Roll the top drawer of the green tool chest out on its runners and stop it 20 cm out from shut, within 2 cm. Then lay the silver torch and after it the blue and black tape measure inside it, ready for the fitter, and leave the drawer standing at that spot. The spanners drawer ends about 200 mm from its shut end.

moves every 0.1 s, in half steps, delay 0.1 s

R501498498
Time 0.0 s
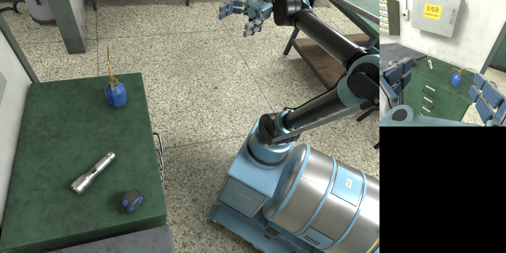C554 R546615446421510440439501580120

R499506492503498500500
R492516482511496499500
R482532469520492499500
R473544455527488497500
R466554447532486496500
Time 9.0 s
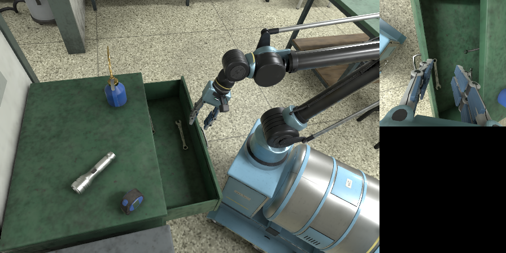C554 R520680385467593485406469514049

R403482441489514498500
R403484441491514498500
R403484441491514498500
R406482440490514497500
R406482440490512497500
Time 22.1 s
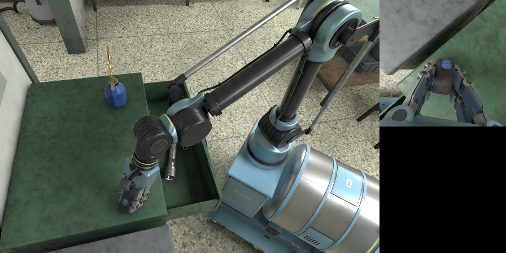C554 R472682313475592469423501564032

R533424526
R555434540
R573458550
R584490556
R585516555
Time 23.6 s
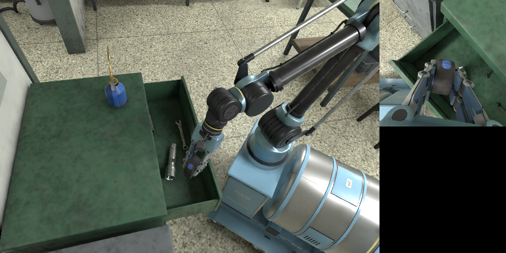C554 R520690346474591468423501564032

hold
hold
R498512493
R492530488
R487550481
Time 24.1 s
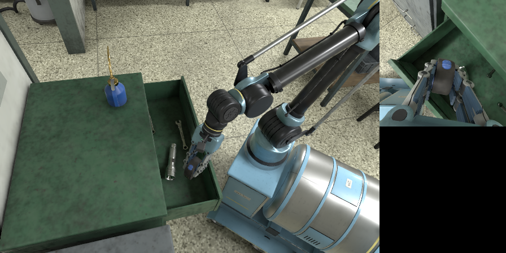C554 R519693344474591469423501564032

R484564476
R479574472502500501500
R478580470
R479578472
R481570473
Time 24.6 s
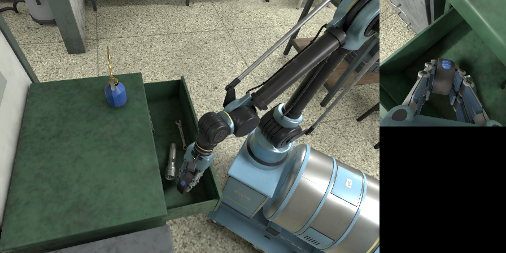C554 R513714338474591469423500564032

R486556477
R489544482
R492532488
R495524490
R498514493
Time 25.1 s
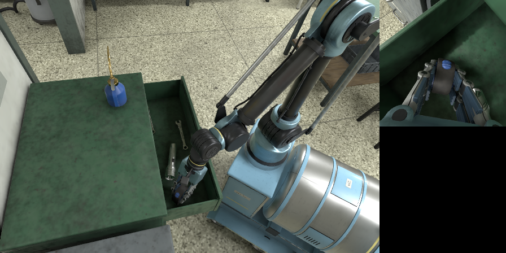C554 R510726333474591469423500564032

R498508496500500500516
R500502497
hold
hold
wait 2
R506482505
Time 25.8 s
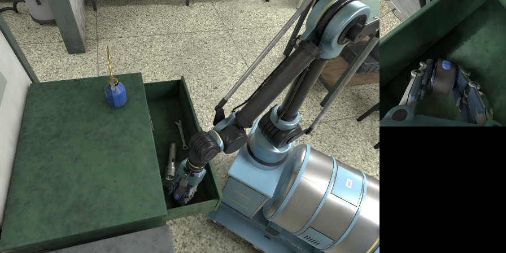C554 R509727333474591469423500564048

R512464510
R518446516
R518434518
R523422525
R526414528
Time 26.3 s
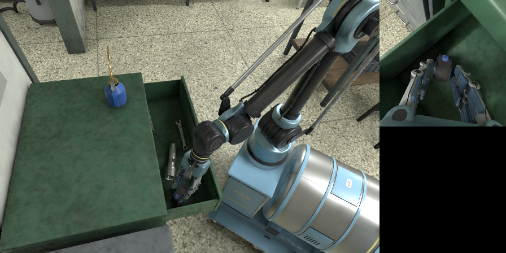C554 R513713338474592469423500564048

R528406529
R528404529
R529404530
R529404530
R529410528
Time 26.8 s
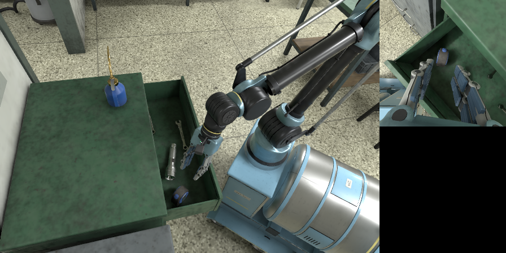C554 R520688346474591469423500564048

R524422524500500500540
R518440518500500500540
R512458510500500500540
R507480504502500501540
R503494500502500501533
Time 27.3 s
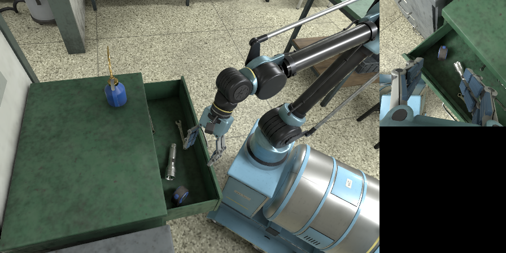C554 R524674351474592469423500564101

R503498497
hold
hold
hold
hold
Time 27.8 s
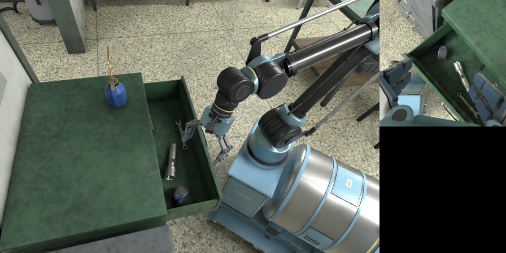C554 R524674351474592469423500564120

hold
hold
hold
hold
hold
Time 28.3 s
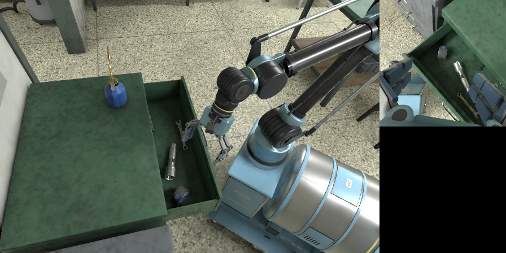C554 R524674351474592469423500564120

done
